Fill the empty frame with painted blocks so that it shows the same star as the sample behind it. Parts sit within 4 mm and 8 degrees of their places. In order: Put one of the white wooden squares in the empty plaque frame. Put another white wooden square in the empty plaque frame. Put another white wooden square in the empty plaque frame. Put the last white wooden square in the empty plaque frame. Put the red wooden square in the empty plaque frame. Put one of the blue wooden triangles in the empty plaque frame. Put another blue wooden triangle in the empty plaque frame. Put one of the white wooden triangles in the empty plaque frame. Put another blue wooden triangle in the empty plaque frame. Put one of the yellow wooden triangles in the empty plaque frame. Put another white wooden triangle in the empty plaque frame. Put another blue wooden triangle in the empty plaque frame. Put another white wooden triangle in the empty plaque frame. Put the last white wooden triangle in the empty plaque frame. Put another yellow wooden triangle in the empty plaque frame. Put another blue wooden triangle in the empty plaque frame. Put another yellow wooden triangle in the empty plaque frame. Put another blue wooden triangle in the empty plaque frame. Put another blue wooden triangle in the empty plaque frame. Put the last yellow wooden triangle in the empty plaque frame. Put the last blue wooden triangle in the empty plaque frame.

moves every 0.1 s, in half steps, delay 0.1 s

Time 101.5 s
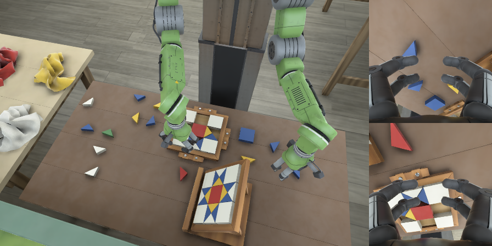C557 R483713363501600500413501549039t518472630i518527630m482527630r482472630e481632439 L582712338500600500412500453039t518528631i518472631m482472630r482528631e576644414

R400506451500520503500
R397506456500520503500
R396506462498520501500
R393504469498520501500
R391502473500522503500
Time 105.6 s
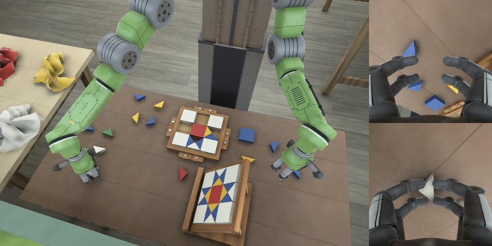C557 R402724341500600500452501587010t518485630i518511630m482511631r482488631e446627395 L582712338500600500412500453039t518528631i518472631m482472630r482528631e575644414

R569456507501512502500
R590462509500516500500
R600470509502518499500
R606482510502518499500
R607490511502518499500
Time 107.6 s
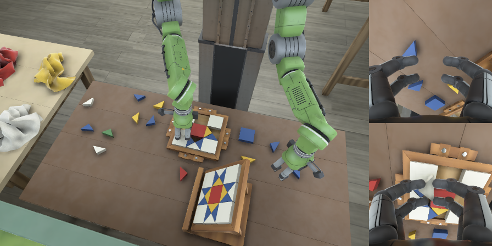C557 R492714380499600499511501599010t519485630i518511630m482511631r482488631e477635454 L582712338500600500412500453039t518528631i518472631m482472630r482528631e576643414

R564504585500516497500
R555508576502514499500
R546512563503512498500
R531514542502510496500
R518516524
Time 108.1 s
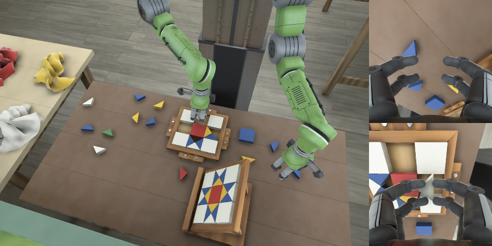C557 R507715400499600499525501597010t519485630i518511630m482511631r482488631e464634461 L582712338500600500412500453039t518528631i518472631m482472630r482528631e576643414

R508510511502502499500
R504504505
hold
hold
R500502500 L501502502
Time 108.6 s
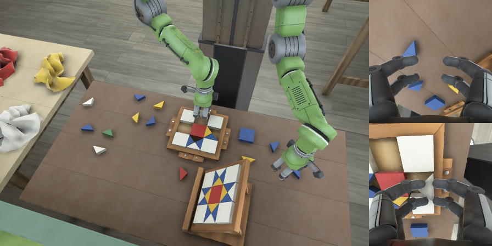C557 R510717403500600500527500596010t519485630i518511630m482511631r482488631e462635460 L582712338500600500412500453039t518528631i518472631m482472630r482528631e576643414

R503506500t500505498r500510494
R503508500500498500500 L500500500
R501510502e498512501 Le500498500
R498510501e498512501
R500510500e498512501 Le500498500
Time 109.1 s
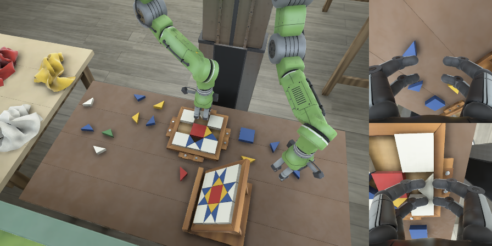C557 R510719404500600500526500596010t519485631i518511630m482511630r482488631e462636460 L582712338500600500412500453039t518528631i518472631m482472630r482528631e576643414

R500510500
R500510500
R500510500
R501508502
R501506504
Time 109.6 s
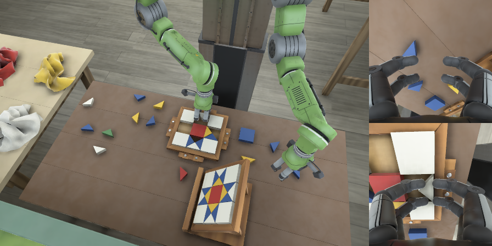C557 R510722403500600500526500596010t519485631i518511630m482511630r482488631e462638459 L582712338500600500412500453039t518528631i518472631m482472630r482528631e576643414

R501504504
hold
hold
R500500503t500504498i500493496m500493496r500508495
R500502503t500501500i500498499m500498499r500503499
Rt500499500i500501500m500501500r500499500
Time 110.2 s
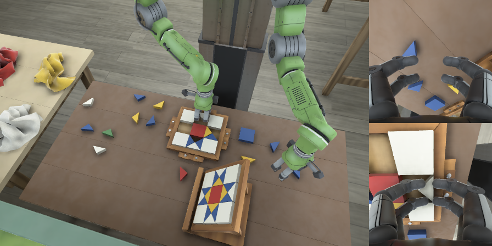C557 R510722404500600500526500596010t519485631i518511630m482511630r482488631e462638459 L582712338500600500412500453039t518528631i518472631m482472630r482528631e576643414

Rt500498500
Rt500497500i500503500m500503500r500497500
R500498500t500497500i500503500m500503500r500497500
R495484494t500495500i500508500m500508500r500493500
R485472483t500491500i500512500m500512500r500489500
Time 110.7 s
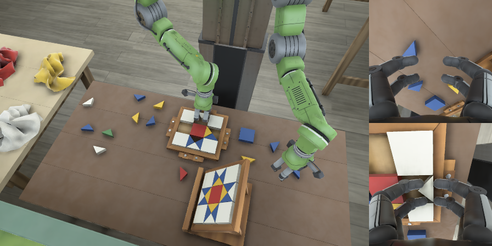C557 R510723404500600500526500596015t519482631i518513631m482513630r482486631e462638459 L582712338500600500412500453039t518528631i518472631m482472630r482528631e576643414

R466468460500502500500t500491500i500513500m500513500r500488500
R447470437500504500500
R436476423
R433482418498504501500
R432490413
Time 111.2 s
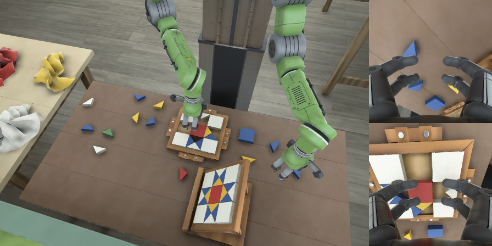C557 R498715390501600500528499596039t519472631i518527631m482527630r482473631e471637461 L582712338500600500412500453039t518528631i518472631m482472630r482528631e576643414

R433494411500504503500
R429500413
R426502415
R421504422
R415504431
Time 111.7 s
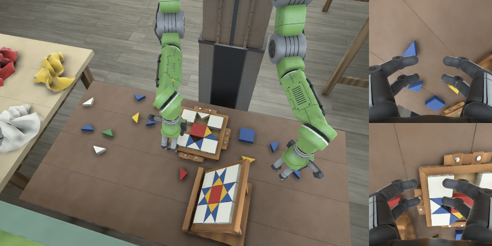C557 R481715369501600501530499595040t519472631i518528631m482528630r482473631e481641445 L582712338500600500412500453039t518528631i518472631m482472630r482528631e576643414

R407506444
R401506458
R395504482
R392502504
R394500528
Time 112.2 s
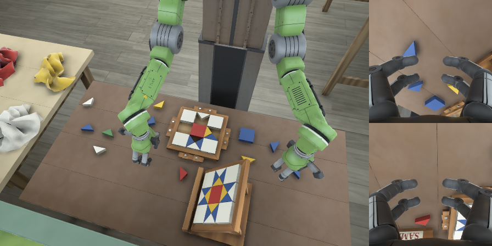C557 R454716356501600500530499595040t519472631i518528631m482528630r482473631e478641429 L582712337500600500412500453039t518528631i518472631m482472630r482528631e576643414

R399496544
R406498558
R412500566500498503500
R417502573
R420502578501496502500
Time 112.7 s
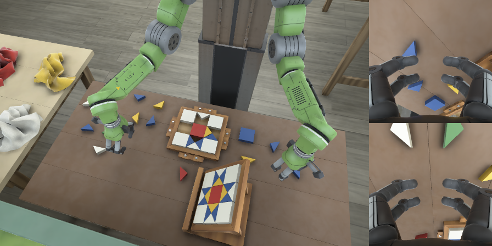C557 R428716370501600499530500596040t519472631i518528631m482528630r482473631e475641429 L582712338500600500412500453039t518528631i518472631m482472630r482528631e576643414

R430504583
R437504590501496502500
R450504598
R465502605501496502500
R489500607501496502500
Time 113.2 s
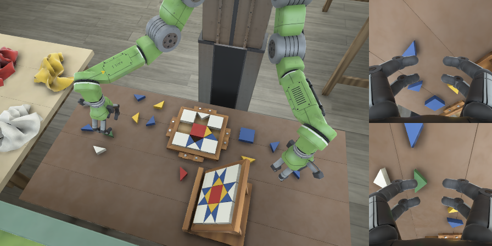C557 R411717393501600499527501596040t519472631i518528631m482528630r482473631e475641433 L582712337500600500412500453039t518528631i518472631m482472630r482528631e576643414

R512496608501496502500
R535492603501494502500
R557490595503494500500
R573488583503494500500
R582488572503494500500
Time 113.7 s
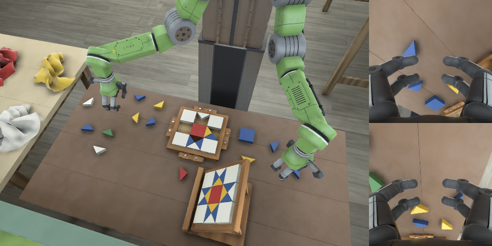C557 R419716419500600499522501597040t519472631i518528631m482528630r482473631e489638440 L582712338500600500412500453039t518528631i518472631m482472630r482528631e576643414

R578490557
R570498545502496499500
R550506531502496499500
R530512518
R513510508
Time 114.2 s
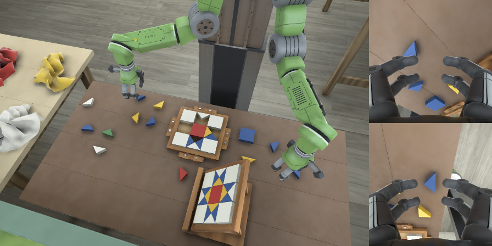C557 R436715431500600499518501598040t519472631i518528631m482528630r482473631e509633441 L582712338500600500412500453039t518528631i518472631m482472630r482528631e576643414

hold
hold
hold
R501514502t500504500i500497500m500497500r500503500
R501530502t500507500i500495500m500495500r500505500e500522500 Le500498500
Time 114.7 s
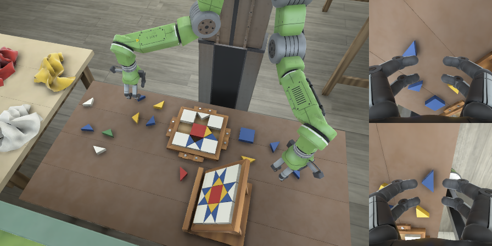C557 R437716432500600500518500598040t519472631i518528631m482528630r482473631e510632441 L582712338500600500412500453039t518528631i518472631m482472630r482528631e576643414

R502540499i500495500r500505500
R500540500i500495500m500495500r500505500
R500528500i500495500m500495500r500505500
R500514500t500501500i500495500m500495500r500505500
R500504500t500502500i500495500m500495500r500505500
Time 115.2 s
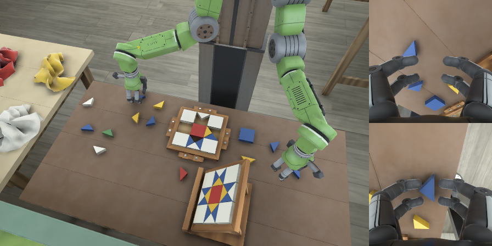C557 R437725432500600500518500598026t519479631i518520631m482521630r482480631e509637441 L582712338500600500412500453039t518528631i518472631m482472630r482528631e576643414

Rt500503500i500495500m500495500r500505500
R500500503t500504500i500495500m500495500r500505500
Rt500504500i500495500m500495500r500505500
Rt500504500i500495500m500495500r500505500
R500500500t500504500i500495500m500495500r500505500
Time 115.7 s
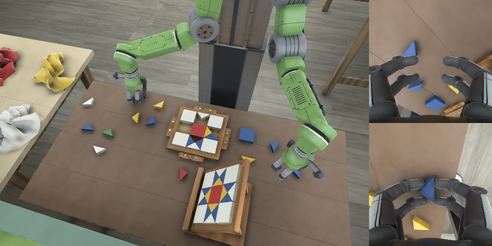C557 R437725432500600500518500598014t519483631i518513631m482513630r482487631e509637440 L582712338500600500412500453039t518528631i518472631m482472630r482528631e576643414

Rt500504500i500495500m500495500r500505500
Rt500504500i500501500m500501500r500501499
Rt500500499i500498499m500498499r500503498
Rt500503497i500494496m500494496r500507495
Rt500503497i500491496m500491496r500508496
Ri500492496m500492496
